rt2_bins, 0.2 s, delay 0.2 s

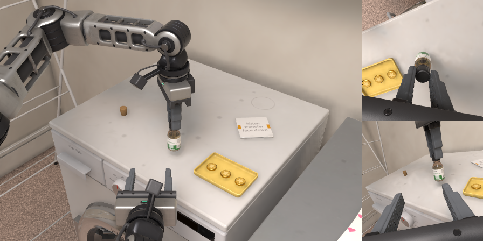R 352 229 86, 11 99 -9, 99 -11 0, 63. L 416 380 112, 0 0 -100, -19 98 0, 22. Camera 349 -382 667, 9 80 -59, 99 -11 0

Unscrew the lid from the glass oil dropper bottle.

0 130 149 127 128 128 128 110 109 100 132 128 127 90 226
